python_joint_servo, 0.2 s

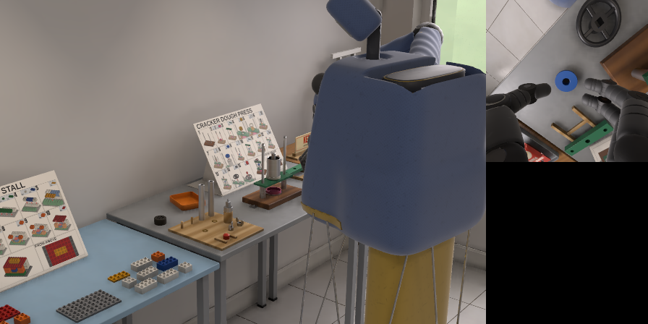R joints 111 60 -130 122 -67 -2 95, 592 -395 807, -1 1 -100, 60 80 0, 54, tips 0 -39 164, 15 37 165, -15 38 165. Torso joints 650. Base. Camera -1339 1729 1815, 71 -63 -32, -66 -75 0
arm.servo_j([1.931, 1.053, -2.260, 2.132, -1.165, -0.032, 1.653])
arm.gripper.move(0.054)
arm.move_thumb(0.000, -0.039, 0.164)
arm.move_index(0.015, 0.037, 0.165)
arm.move_middle(-0.015, 0.038, 0.165)
torso.move(0.650)
base.move(0.000, 0.000, 0.000)

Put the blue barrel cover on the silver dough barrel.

arm.servo_j([1.911, 1.067, -2.238, 2.127, -1.177, -0.047, 1.642])
arm.move_middle(-0.015, 0.037, 0.165)
